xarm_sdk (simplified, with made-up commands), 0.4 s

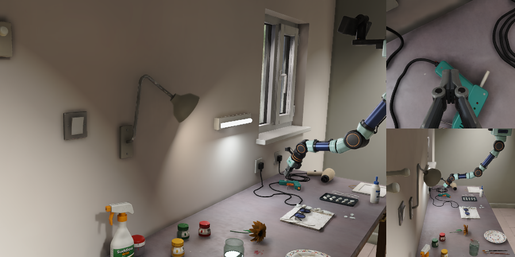R 592 -146 826, 51 -25 -82, -44 -90 0, 0. Base. Camera -263 2007 1423, 58 -80 -15, -81 -59 3
arm.set_servo_cartesian([591.8, -146.3, 825.6, 179.8, -34.9, -26.2])
arm.set_gripper_position(0)
base.move(0.0, 0.0, 0.0)

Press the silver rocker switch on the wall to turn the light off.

arm.set_servo_cartesian([554.2, -127.7, 869.4, 179.8, -34.7, -26.1])
arm.set_gripper_position(3)
base.move(-0.1, 0.0, 0.0)
